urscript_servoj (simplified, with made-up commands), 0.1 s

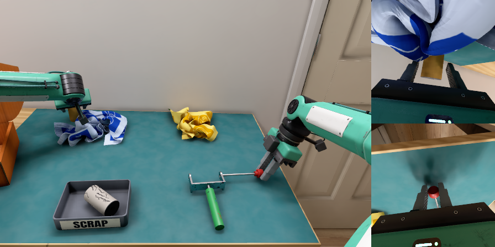R joints 101 38 -121 62 131 -76 81, 713 -321 26, -13 33 -93, -93 -37 0, 23. L joints 94 35 -108 72 48 -70 -88, 834 368 57, 57 47 -68, -65 76 -1, 60. Torso joints 472. Camera 90 -229 524, 84 19 -51, 25 -97 5
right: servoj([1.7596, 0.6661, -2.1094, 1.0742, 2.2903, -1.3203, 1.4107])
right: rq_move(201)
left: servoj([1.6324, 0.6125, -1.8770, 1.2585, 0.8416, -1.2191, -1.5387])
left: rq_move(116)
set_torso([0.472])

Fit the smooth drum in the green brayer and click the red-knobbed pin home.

right: rq_move(253)
left: servoj([1.6316, 0.6080, -1.8764, 1.2532, 0.8434, -1.2259, -1.5346])
left: rq_move(208)
